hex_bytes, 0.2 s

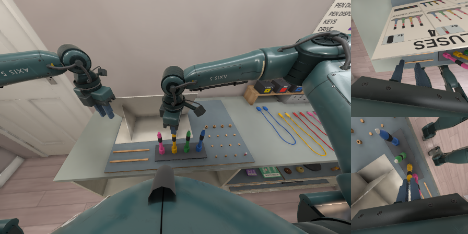R -6 363 286, 0 100 0, -19 0 -98, 7. L -271 324 333, -1 100 1, 96 1 -29, 28. Base. Head -4 46. Camera 557, 0 71 70, 100 0 0

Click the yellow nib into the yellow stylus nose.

7FF7FF813800800800D54800800800800800800BDD800800800800800
